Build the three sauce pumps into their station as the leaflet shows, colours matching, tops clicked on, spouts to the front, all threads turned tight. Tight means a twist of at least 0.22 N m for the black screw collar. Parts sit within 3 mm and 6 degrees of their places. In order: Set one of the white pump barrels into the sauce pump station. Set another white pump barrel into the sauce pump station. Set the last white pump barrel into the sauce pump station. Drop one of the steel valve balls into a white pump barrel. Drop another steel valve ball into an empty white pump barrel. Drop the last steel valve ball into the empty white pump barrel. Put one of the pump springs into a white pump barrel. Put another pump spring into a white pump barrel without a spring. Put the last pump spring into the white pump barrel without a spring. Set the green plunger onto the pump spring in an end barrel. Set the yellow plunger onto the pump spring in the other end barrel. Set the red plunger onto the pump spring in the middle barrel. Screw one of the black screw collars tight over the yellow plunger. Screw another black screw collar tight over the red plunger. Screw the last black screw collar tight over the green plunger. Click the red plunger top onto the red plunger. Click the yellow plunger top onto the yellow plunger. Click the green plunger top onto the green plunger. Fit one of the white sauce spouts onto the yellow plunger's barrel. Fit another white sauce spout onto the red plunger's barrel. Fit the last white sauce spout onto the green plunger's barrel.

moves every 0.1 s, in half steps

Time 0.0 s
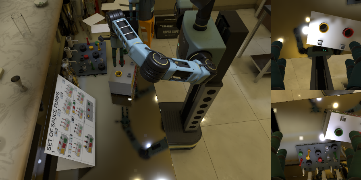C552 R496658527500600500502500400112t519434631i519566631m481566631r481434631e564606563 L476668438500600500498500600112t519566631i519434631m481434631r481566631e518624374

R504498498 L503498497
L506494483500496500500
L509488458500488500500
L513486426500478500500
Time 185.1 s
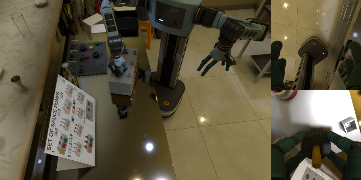C552 R472707445500600500574500433031t519477630i519524630m481524631r481478630e459633519 L594663410500600501404500473112t519566631i519434631m481434631r481566631e651638452

R500498504500586500500t500514496i500480493m500478492r500518494
R500498504500544500500
hold
Rt499509498i500487496m500485495r500511497
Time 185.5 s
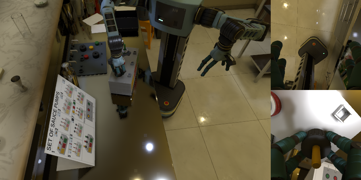C552 R472707446500600500553500415031t519476631i519524630m481524631r481477630e460631519 L594663410500600501404500473112t519566631i519434631m481434631r481566631e651638452

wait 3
R500496504
R500496506
hold
hold
Rt500511497i501484495m500482494r501514496
Rt500513496i500482494m500480493r500516495
Ri500481494m500479493r500517495
Rt500507498i500490497m500489497r500509497
R500496504500498500500t500499500i500501500m500501500r500499500
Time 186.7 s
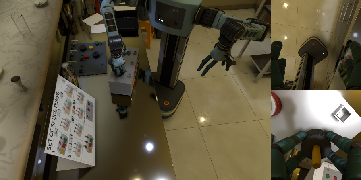C552 R472707446500600500553500415031t519477630i519524631m481524631r481478630e460631519 L594663410500600501404500473112t519566631i519434631m481434631r481566631e651638452

R500496504500488500500t500497500i500502500m500502500r500497500
R500496504500476500500t500495500i500504500m500504500r500495500
R500498504500450500500
R500500504500416500500
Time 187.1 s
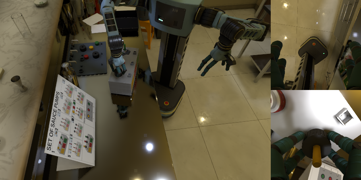C552 R472707446500600500564500423039t519472631i519528631m481528631r481473630e459632519 L594663410500600500404500473112t519566631i519434631m481434631r481566631e651638452

R499500503500388500500
R499500503500374500500m500501500
R499500503500370500500
R500500504500368500500t500499500r500499500
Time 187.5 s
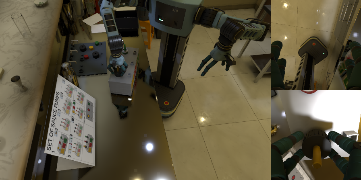C552 R472707446500600500599500484041t519471631i519529631m481529631r481472630e458635520 L594663410500600501404500473112t519566631i519434631m481434631r481566631e651638452

R499498503500368500500i500501500m500501500
R500498504500368500500r500498500e497510499
R499498503499368498500
R499500503499368498500
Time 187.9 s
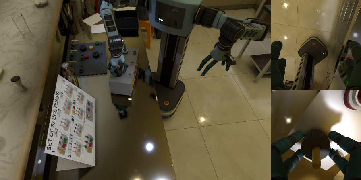C552 R472707446500600500580500560043t519471631i519529631m481530631r481471630e457637520 L594663410500600501404500473112t519566631i519434631m481434631r481566631e651638452

R499500503499368498500r500499500
R499500503498368501500r500499500
R499498503498370501500r500500501
R500500504498370501500
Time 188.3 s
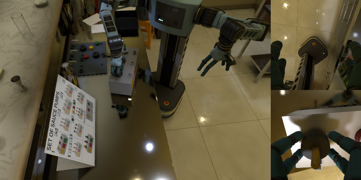C552 R472707446500600500512500599043t519471631i519530631m481530631r481470630e456639520 L594663410500600501404500473112t519566631i519434631m481434631r481566631e651638452

R502498504500368500500e500506500
R502498504500368500500
R499498503500368500500
R499500503499368498500
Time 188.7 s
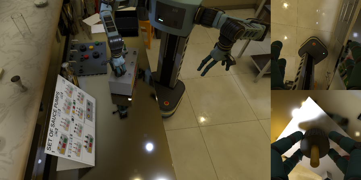C552 R472707446500600500437499578043t519471631i519530631m481530631r481470631e456641520 L594663410500600501404500473112t519566631i519434631m481434631r481566631e651638452

R499500503499368498500
R499498503499368498500
R499498503498368501500
R500500504498370501500e498506501
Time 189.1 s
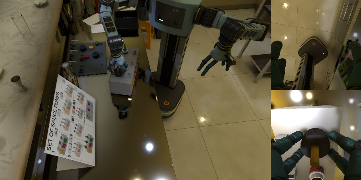C552 R472707446500600500400500508043t519471631i519530631m481530631r481470631e455643520 L594663410500600501404500473112t519566631i519434631m481434631r481566631e651638452

R500500504500370500500
R499500503500368500500
R499498503499368498500
R499498503499368498500
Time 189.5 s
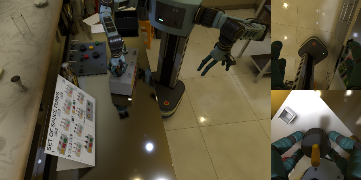C552 R472707446500600500425500434043t519471631i519530631m481530631r481470631e454644521 L594663410500600501404500473112t519566631i519434631m481434631r481566631e651638452

R499500503500368500500
R499500503500368500500e503502497
R502500504500392500500
R502498504500436500500
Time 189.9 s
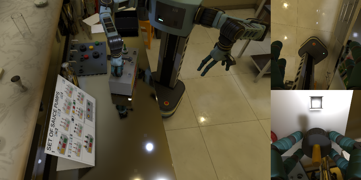C552 R472707446500600500492500400043t519471631i519530631m481530631r481470631e454645521 L594663410500600501404500473112t519566631i519434631m481434631r481566631e651638452

R501498502500474500500
R499498503
hold
hold
R499498503500502500500t500504500i500496500m500495500r500505500
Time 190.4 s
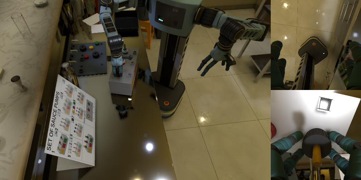C552 R472707446500600500504500400043t519471631i519530631m481530631r481470631e454645521 L594663410500600501404500473112t519566631i519434631m481434631r481566631e651638452

R499498503500506500500
R499500503500518500500i500496500r500505500
R500500504500534500500t500504500i500496500m500496500r500504500
R500500504500568500500t500505499i500491498m500490498r500510497
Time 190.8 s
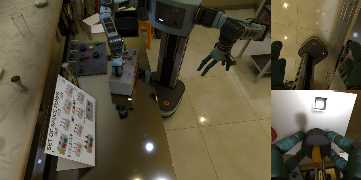C552 R472707446500600500490500401035t519475631i519526631m481526631r481476631e455645520 L594663410500600501404500473112t519566631i519434631m481434631r481566631e651638452

R500500504500600500500t500515495i500476491m500474490r500525490
R499500503500622500500t500524490i500463482m500462481r500536481
R500498504500628500500t500522491i500466484m500465483r500532484
R500498504498630501500t499519493i500469486m500469486r500529486
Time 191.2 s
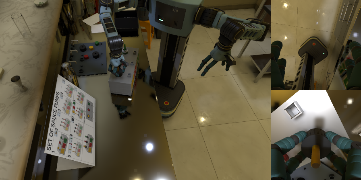C552 R472707446500600500427500432030t520477629i519523630m481522630r481479630e455644520 L594663410500600501404500473112t519566631i519434631m481434631r481566631e651638452

R500498504498632501500t499517494i500471488m500471487r500528487e503490497
R500498504500632500500i500473488m500473488r500527488
R497498503500632500500t499516495i500474490m500474489r500526489
R497498503500632500500r500525489
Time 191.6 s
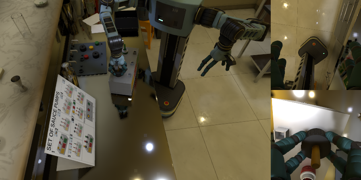C552 R472707446500600500400500505030t520477630i519523630m481523630r481479630e455643520 L594663410500600501404500473112t519566631i519434631m481434631r481566631e651638452

R497498503500632500500
R497498503500632500500t499515495i500475490m500475490r500525490
R497498503500632500500r500524490e506486498
R498498505501632502500i500476491m500476490
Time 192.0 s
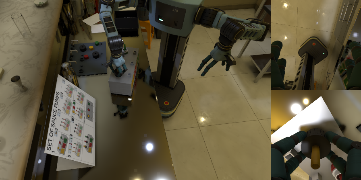C552 R472707446500600500434500575030t520477630i519523630m481523630r481478630e455642520 L594663410500600501404500473112t519566631i519434631m481434631r481566631e651638452

R498498505501632502500
R498498505500632500500
R496498506500632500500
R496498506500632500500
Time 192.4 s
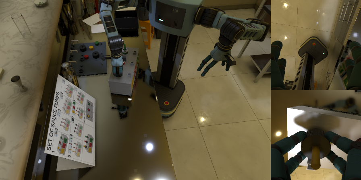C552 R472708446500600499509501600030t520477630i519523630m481523630r481478630e456640520 L594663410500600501404500473112t519566631i519434631m481434631r481566631e651638452

R496498506502632499500
R498498505502634499500e510486494
R498498505502634499500
R498498505502632499500
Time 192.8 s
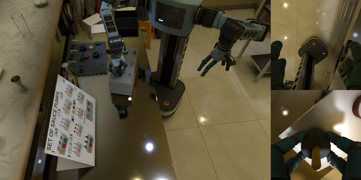C552 R472708445500600500578500562030t520477630i519523630m481523630r481478630e457637520 L594663410500600501404500473112t519566631i519434631m481434631r481566631e651638452

R499498507502632499500
R499498507500632500500
R499498507500632500500
R499498507502632499500
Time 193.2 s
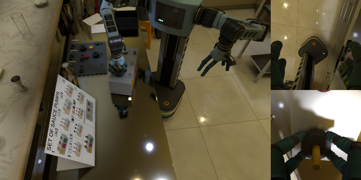C552 R472708445500600499599500487030t520477630i519523630m481523630r481478630e457635520 L594663410500600501404500473112t519566631i519434631m481434631r481566631e651638452

R499498507502632499500
R499498507502632499500
R499498507500624500500i501476491m501476491r501523491e511482495
R499498507500588500500
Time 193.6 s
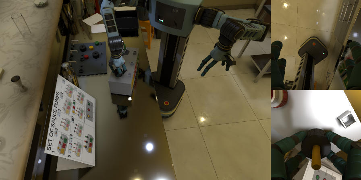C552 R472708446500600500562500421030t520477630i519523630m481523630r481479630e459633519 L594663410500600501404500473112t519566631i519434631m481434631r481566631e651638452

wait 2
Rt499514496i501476491m501476490r501522491
hold
Rt499510497i501482494m501482494r501517494
R500498506500498500500t500503499i500494498m500494498r500506498
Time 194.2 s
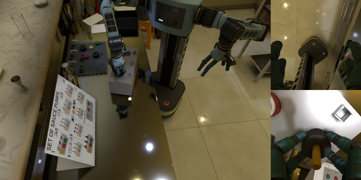C552 R472708446500600500552500415031t519477630i519524630m481524631r481479630e460632519 L594663410500600501404500473112t519566631i519434631m481434631r481566631e651638452

R500498506500494500500t500499500i500501500m500501500r500499500
R500498504500482500500t500497500i500503500m500503500r500497500
R500498504500464500500t500496500i500503500m500503500r500496500
R502498504500430500500
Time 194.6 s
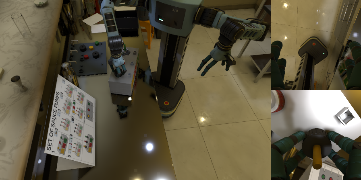C552 R472708446500600500563500423038t520474630i519528631m481528631r481475630e459632519 L594663410500600501404500473112t519566631i519434631m481434631r481566631e651638452

R502500504500400500500t500499500
R499500503500378500500
R499500503499370498500
R500500504500368500500
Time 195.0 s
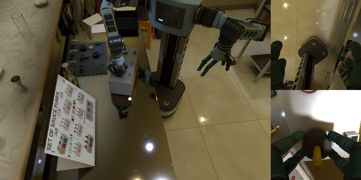C552 R472708446500600500599500484039t520473630i519528630m481528631r481474630e458635520 L594663410500600501404500473112t519566631i519434631m481434631r481566631e651638452

R500498504500368500500m500501500r500498500
R500498504500368500500
R499498503499368498500r500499500
R499500503499368498500e499510498
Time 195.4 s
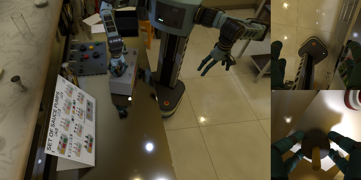C552 R472708446500600500580499560039t520473630i519528630m481529631r481472630e457638520 L594663410500600501404500473112t519566631i519434631m481434631r481566631e651638452

R499500503498368501500
R501498502498368501500
R502498504498370501500
R502498504500370500500
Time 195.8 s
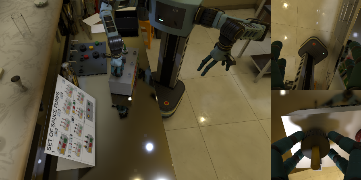C552 R472707446500600500512500599039t520473630i519528630m481529631r481472630e456639520 L594663410500600501404500473112t519566631i519434631m481434631r481566631e651638452

R500500504500368500500t500499500r500499500
R499500503500368500500
R499500503499368498500
R499500503499368498500
